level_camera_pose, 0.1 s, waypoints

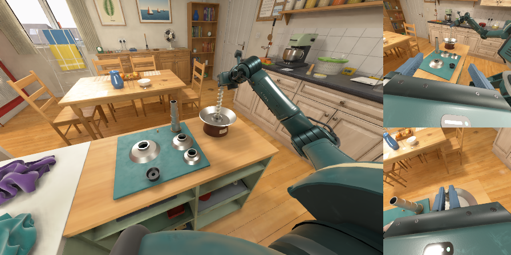R 150 223 636, -22 55 81, 96 -1 27, 11. L -459 155 89, 69 17 70, 68 17 -71, 110. Base. Head -22 38. Camera 513, 0 62 79, 100 0 0
R537556409478555581596499527011 L385539272569517570568517429110 B500500500 E500500

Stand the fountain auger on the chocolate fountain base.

R537558409478555581596499527000
